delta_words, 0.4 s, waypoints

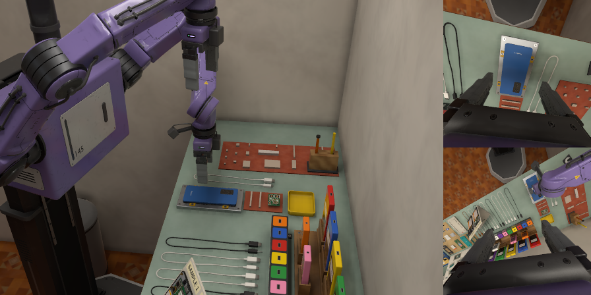R -43 462 972, 0 100 0, 39 0 92, 94. L -49 839 1125, 1 100 0, 11 0 99, 94. Base. Camera 955, 0 56 83, 100 0 0

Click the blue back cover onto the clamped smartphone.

R right 0 L left 8 up 21 away 4 tipaway 0 open 1 B500500500
